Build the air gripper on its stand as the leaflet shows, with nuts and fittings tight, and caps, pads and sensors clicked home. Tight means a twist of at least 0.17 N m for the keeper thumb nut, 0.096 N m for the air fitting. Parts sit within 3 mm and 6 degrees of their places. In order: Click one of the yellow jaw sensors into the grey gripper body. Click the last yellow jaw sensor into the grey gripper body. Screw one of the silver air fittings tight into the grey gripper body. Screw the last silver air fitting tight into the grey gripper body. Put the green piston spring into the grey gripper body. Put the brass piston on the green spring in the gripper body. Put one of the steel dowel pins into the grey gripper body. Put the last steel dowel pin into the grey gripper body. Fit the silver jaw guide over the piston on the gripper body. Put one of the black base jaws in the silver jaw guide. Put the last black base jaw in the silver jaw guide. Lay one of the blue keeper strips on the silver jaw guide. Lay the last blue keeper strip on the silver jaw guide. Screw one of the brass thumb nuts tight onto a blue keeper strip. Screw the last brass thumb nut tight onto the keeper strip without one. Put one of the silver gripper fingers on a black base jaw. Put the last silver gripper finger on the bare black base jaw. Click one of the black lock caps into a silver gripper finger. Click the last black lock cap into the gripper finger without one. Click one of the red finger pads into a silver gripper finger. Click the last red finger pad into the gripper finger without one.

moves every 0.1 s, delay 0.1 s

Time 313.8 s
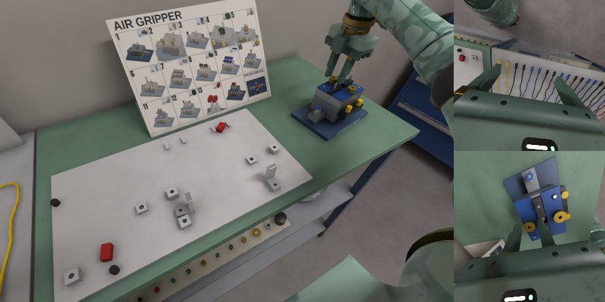C549 R577587394500600500564500423034e594548326 L389552223500600501412500452110e419479158 E471549

R501500500501448500500
R501500500501448499500
R500500500501447499500
R499499500501447500500
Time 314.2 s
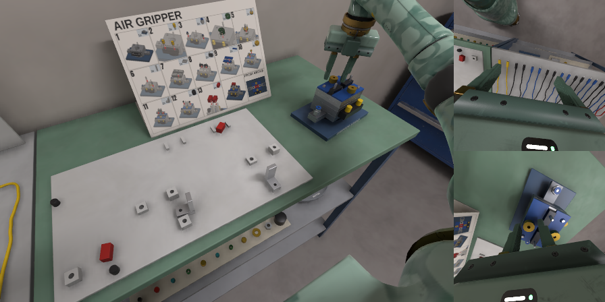C549 R577587394500600500600500491034e592550326 L389552223500600501412500452110e419479158 E471549

R500500499501451500500
R501500499501469500500
R500500500500488500500
Re501496500
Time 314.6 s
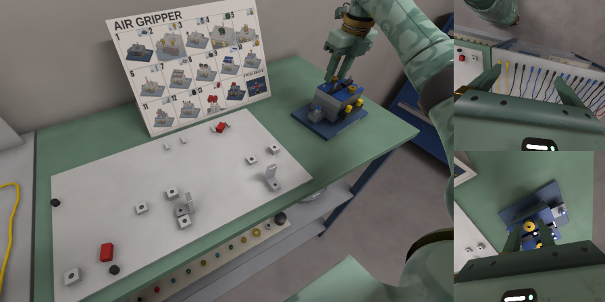C549 R577587394500600500593500537034e591551326 L389552223500600501412500452110e419479158 E471549

hold
hold
R501499499
hold
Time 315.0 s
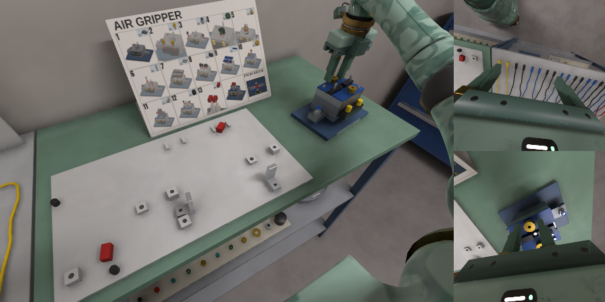C549 R577587394500600500593500537034e592550326 L389552223500600501412500452110e419479158 E471549

hold
R500500500500500500466
hold
hold
hold
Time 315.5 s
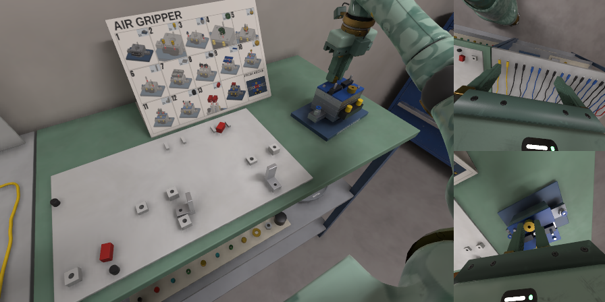C549 R577587394500600500593500537021e592550326 L389552223500600501412500452110e419479158 E471549

R500499500500504500500
R500499500500522500500
R500499500500542500500
R500499500499551500500
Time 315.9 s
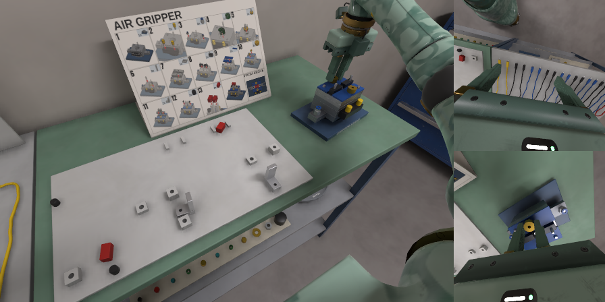C549 R577587394500600500600500506021e593550326 L389552223500600501412500452110e419479158 E471549

R500499500499552500500
R500499500499553500500
R501499500499553501500
R501499500499552501500
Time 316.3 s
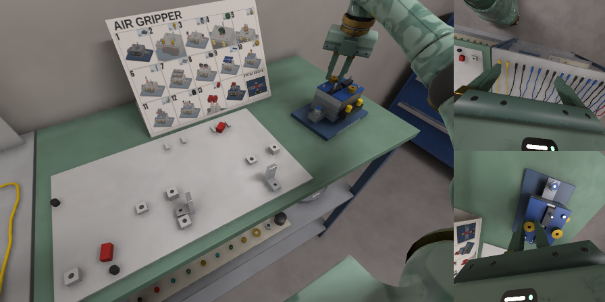C549 R577587394500600500581500441021e594547326 L389552223500600501412500452110e419479158 E471549

R501498500499552500500
R500498500499553500500
R500498500499553500500
R501498500499553500500
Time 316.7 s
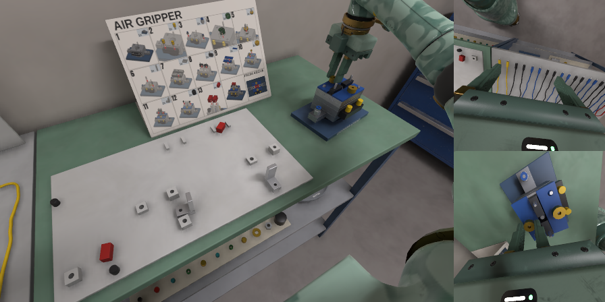C549 R577587394500600500516500401021e595546325 L389552223500600501412500452110e419479158 E471549

R501498500499553500500
R501498499499553500500
R501498499499553501500
R500498499499553501500
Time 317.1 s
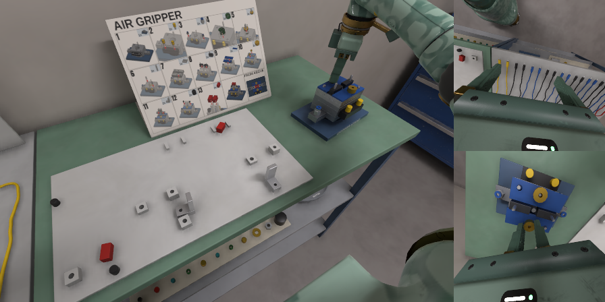C549 R577587394500600500442500419021e595544325 L389552223500600501412500452110e419479158 E471549

R500498499499553500500
R500499499499552500500
R500498499499552501500
R500498499499553501500
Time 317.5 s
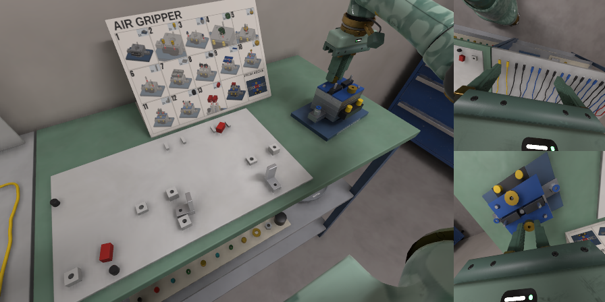C549 R577587394501600500401501483021e596542325 L389552223500600501412500452110e419479158 E471549

R500498499499553501500
R500498499499553501500
R500498499499553501500
R500498499499553501500
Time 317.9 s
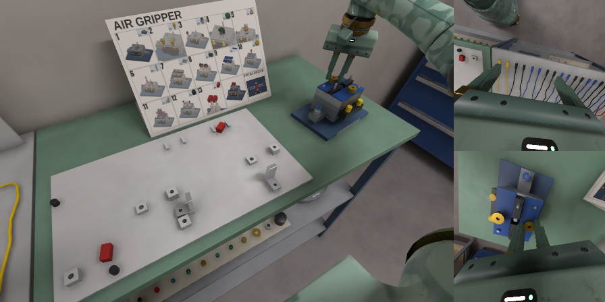C549 R577587394500600500419500559021e596541325 L389552223500600501412500452110e419479158 E471549

R500498499500549501500
R500498500500530500500
R500498500500511500513
hold
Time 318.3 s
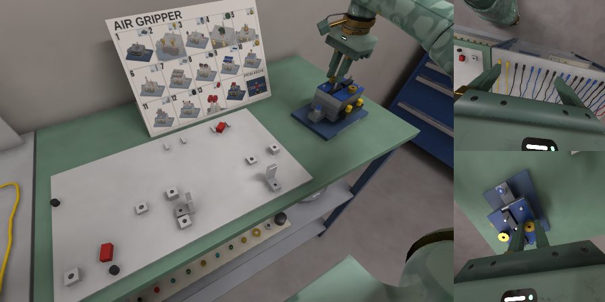C549 R577587394500600500463500593021e596540325 L389552223500600501412500452110e419479158 E471549

hold
R500500499
R500500499500496500500
R500500499500478500500
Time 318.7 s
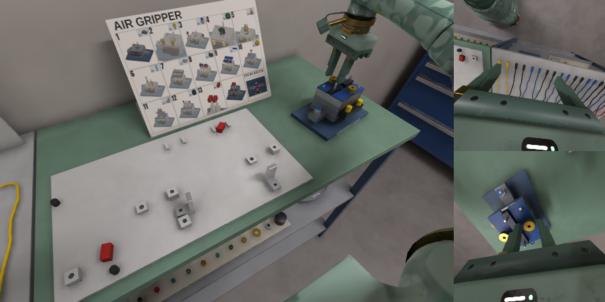C549 R577587394500600500463500593034e596540325 L389552223500600501412500452110e419479158 E471549

R500500500501458500500
R500500500501449500500
R501500499501448499500
R501499499501447499500
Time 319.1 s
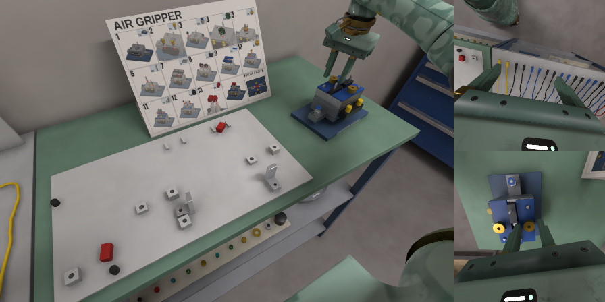C549 R577587394500600500412500547034e596542325 L389552223500600501412500452110e419479158 E471549

R500499500501447499500
R500500500501447499500
R500500500500447499500
R500499500500448500500e498500500
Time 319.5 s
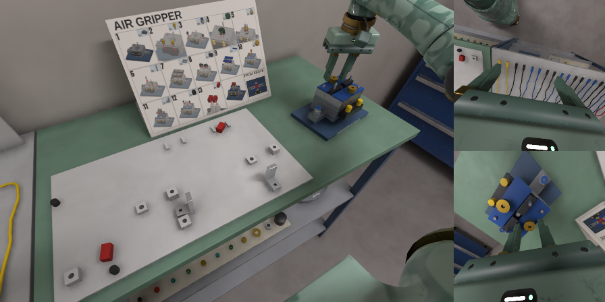C549 R577587394500600500402500480034e595543325 L389552223500600501412500452110e419479158 E471549

R500500499501447500500
R500500499501448500500
R500500500501448499500
R500499500501448499500
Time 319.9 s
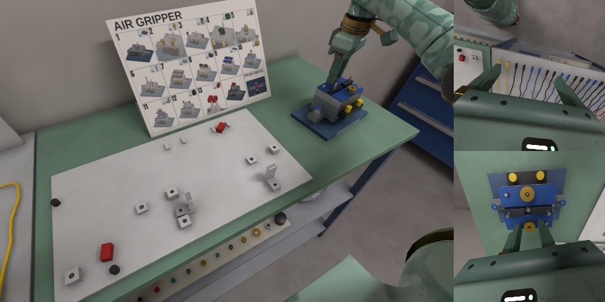C549 R577587394500600500444500417034e595545325 L389552223500600501412500452110e418479159 E471549

R500500499501447499500
R500500500501447500500
R501500500501451500500
R500499500501469500500
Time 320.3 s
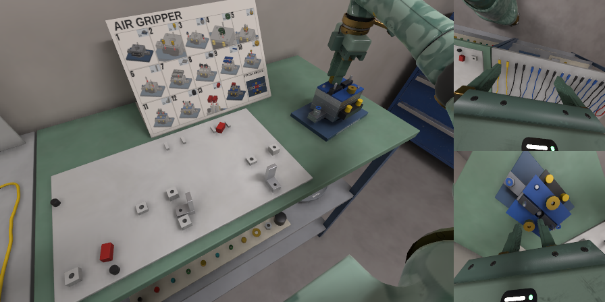C549 R577587394500600500519500402034e594547326 L389552223500600501412500452110e419479159 E471549

hold
hold
R500500499500500500500
hold
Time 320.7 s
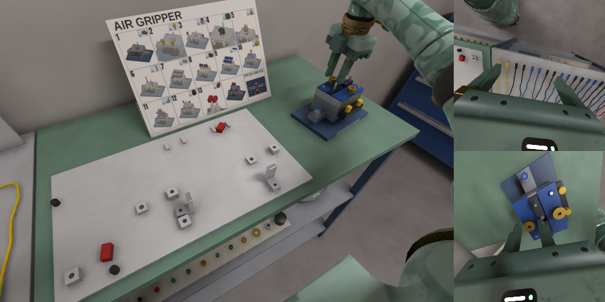C549 R577587394500600500537500407034e594547325 L389552223500600501412500452110e419479158 E471549

hold
R500499500
hold
R500499500500500500466
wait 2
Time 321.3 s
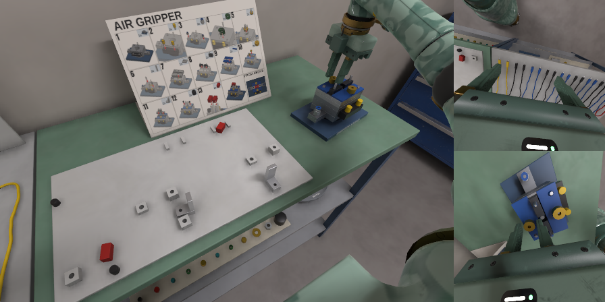C549 R577587394500600500537500407021e594547326 L389552223500600501412500452110e419479158 E471549

hold
R500500499500504500500
R500499500500521500500
R500499500499539500500
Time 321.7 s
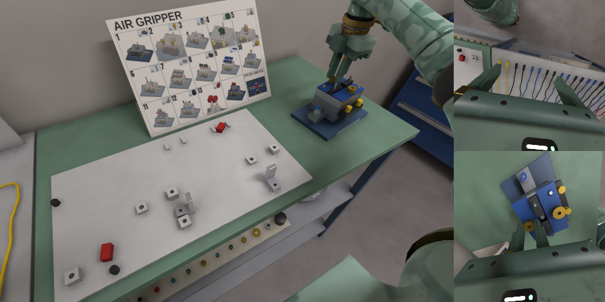C549 R577587394500600500517500401021e594546326 L389552223500600501412500452110e419479159 E471549

R500499500499549500500
R500499499499551500500
R500499499499550501500
R500499499499550501500
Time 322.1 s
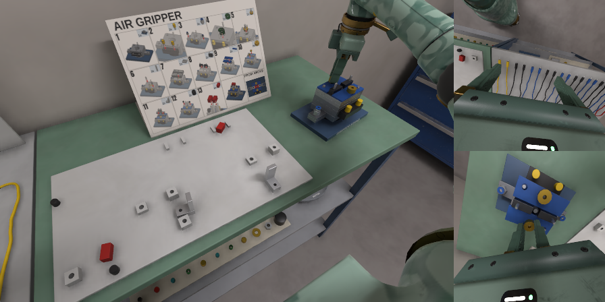C549 R577587394500600500454500411021e595545325 L389552223500600501412500452110e419479158 E471549

R500499500499551501500
R500499500499551501500
R500499500499551501500
R500499500499551501500
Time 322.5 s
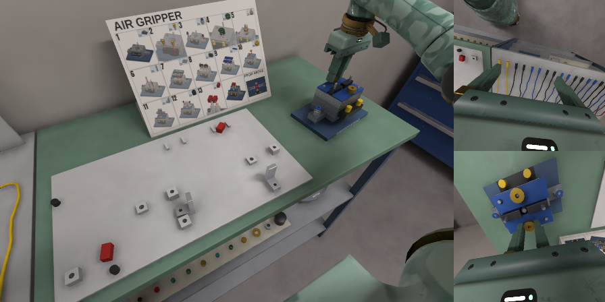C549 R577587394500600500405500468021e595543325 L389552223500600501412500452110e419479159 E471549

R500499500499550501500
R500499500499551501500
R500499500499551501500
R500499499500548500500
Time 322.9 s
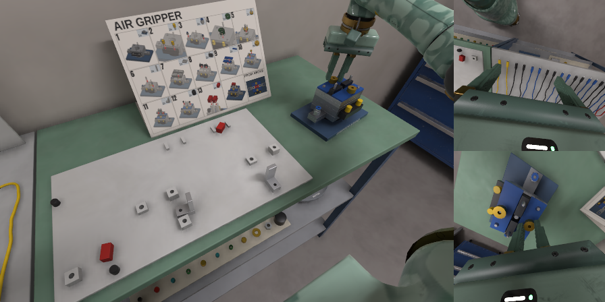C549 R577587394500600500412500548023e595542325 L389552223500600501412500452110e419479158 E471549

R500499499500531500500
hold
hold
hold
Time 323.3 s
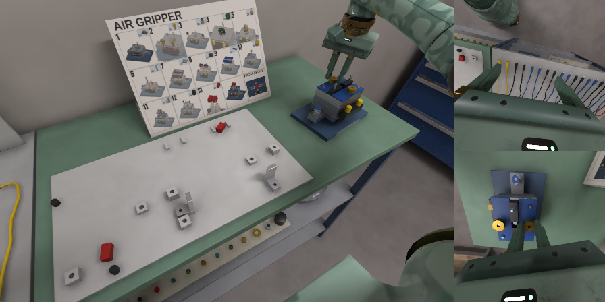C549 R577587394500600500422500563022e596541325 L389552223500600501412500452110e419479158 E471549

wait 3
R500499500500515500500
R500499500500527500500
R500499500500520500500
R500499499500508501500
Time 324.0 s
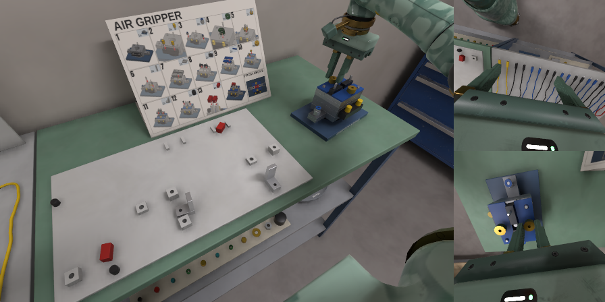C549 R577587394501600500441500581021e596541325 L389552223500600501412500452110e419479158 E471549

hold
hold
R500499499500499500500
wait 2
R500499499500499500513
hold
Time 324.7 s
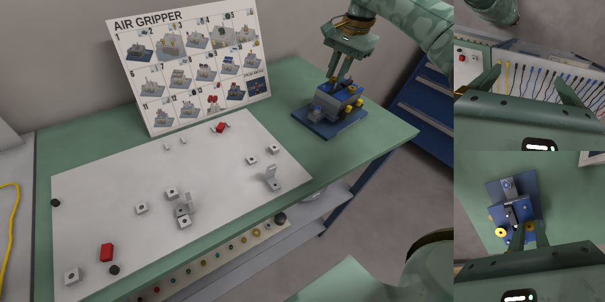C549 R577587394500600500442500581034e596541325 L389552223500600501412500452110e419479158 E471549

hold
hold
R500493500
R499481499
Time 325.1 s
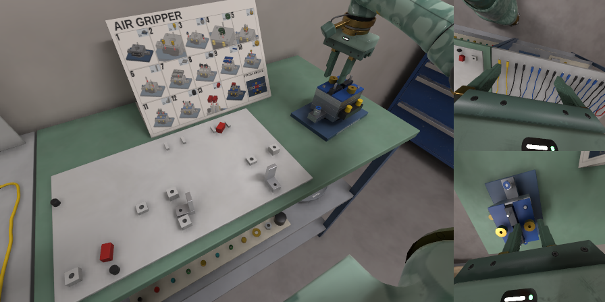C549 R577585394500600500441500581034e596540325 L389552223500600501412500452110e419479158 E471549

R494475492500495500500
R486477481500489500500
R481486472500484500503
R478498468500482500500
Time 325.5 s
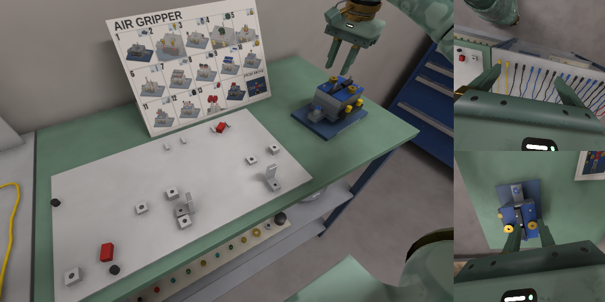C549 R572577387500600501431499572037e600538322 L389552223500600501412500452110e419479159 E471549

R476505467499481500500
R475507467499480500500
R475507467499480500500
R475507467499480500500
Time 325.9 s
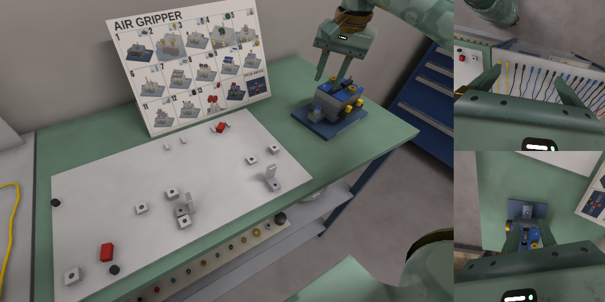C549 R562580374500600501413500549037e606539318 L389552223500600501412500452110e419479159 E471549

R476506467499480500500
R476507467499480500500
R475507467499481500500
R475507466499480500500
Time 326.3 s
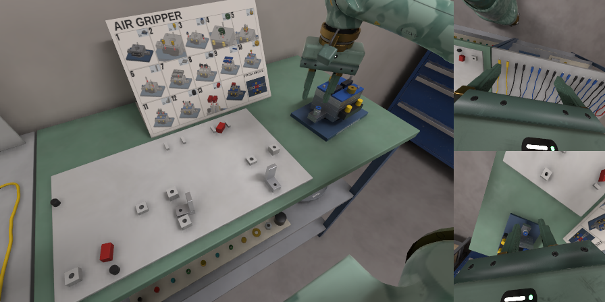C549 R550583358501600501402501519037e607540316 L389552223500600501412500452110e419479159 E471549

R475507467499480500500
R475507467500481501500
R476506467500481501500
R476506467499480500500
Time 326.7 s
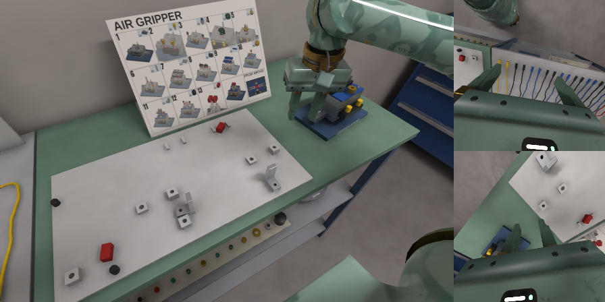C549 R540585344500600501401500490037e606541317 L389552223500600501412500452110e419479159 E471549

R475507467499480500500e489500509
R475507467499480500500
R477509469500481500500
R479514471500483500500
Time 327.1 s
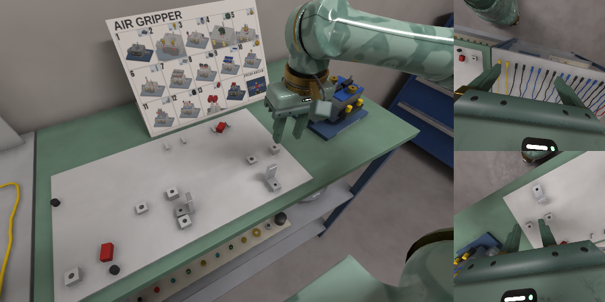C549 R531588332501600501406501465037e601542321 L389552223500600501412500452110e419479158 E471549

R484519478499488500500
R491522489499493500500
R497518496
hold
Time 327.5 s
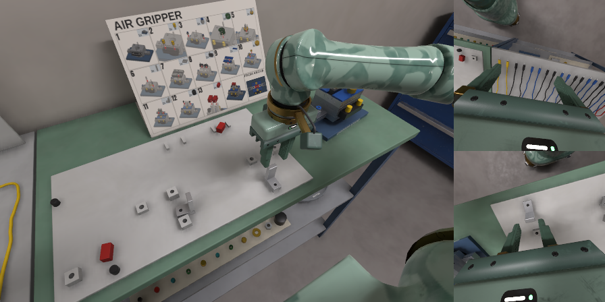C549 R526597326501600500411501454037e598546323 L389552223500600501412500452110e419479158 E471549

hold
R500499500
hold
hold
R500506499
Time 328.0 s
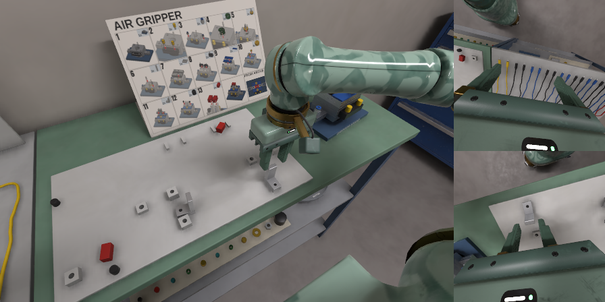C549 R526597326501600500411500454037e598546323 L389552223500600501412500452110e419479158 E471549

R500512498500501501500
R500513498
R500512499
R500511500
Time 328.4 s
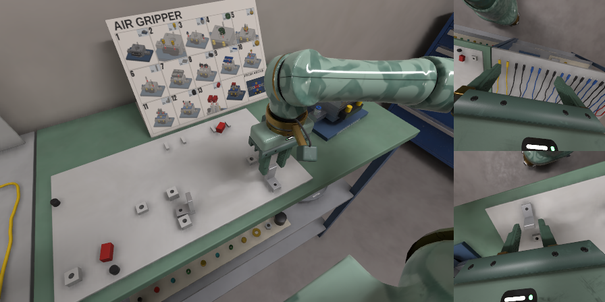C549 R526602326500600500411500455037e598549323 L389552223500600501412500452110e419479158 E471549

R500510500
R500506500
R500502500500500500463
hold
